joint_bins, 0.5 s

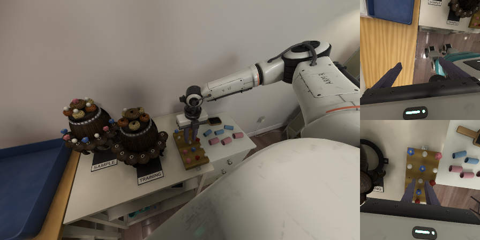R joints 102 57 -125 109 -92 64 66, 419 -296 87, 0 0 -100, -26 -96 0, 30. L joints 27 138 17 115 -26 106 -150, 208 309 512, 0 0 -100, 0 -100 0, 128. Torso joints 367. Base. Head -34 45. Camera 137 -45 598, 59 -39 -71, -56 -83 0

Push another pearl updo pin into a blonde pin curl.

108 128 138 122 117 125 128 61 128 128 128 129 128 127 128 255 129 128 128 128 128 128
